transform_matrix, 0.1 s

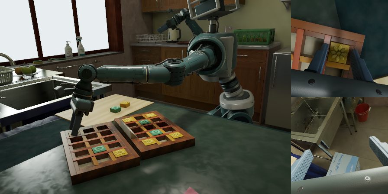R 401 -318 351, 84 16 -51, 12 -99 -11, 110. L 469 711 50, 26 24 -93, 67 -74 0, 43. Base. Camera -9 1340 391, 30 -91 -30, -95 -30 -4
right matrix: 0.523 0.121 0.844 0.401 -0.032 -0.986 0.161 -0.318 0.852 -0.111 -0.512 0.351; gripper: 0.110
left matrix: 0.694 0.671 0.261 0.469 0.627 -0.741 0.240 0.711 0.355 -0.003 -0.935 0.050; gripper: 0.043
base: 0.000 0.000 0.000

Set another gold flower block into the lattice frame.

right matrix: 0.523 0.122 0.844 0.401 -0.031 -0.986 0.161 -0.317 0.852 -0.111 -0.512 0.351
left matrix: 0.685 0.682 0.257 0.468 0.638 -0.732 0.240 0.702 0.352 0.000 -0.936 0.069
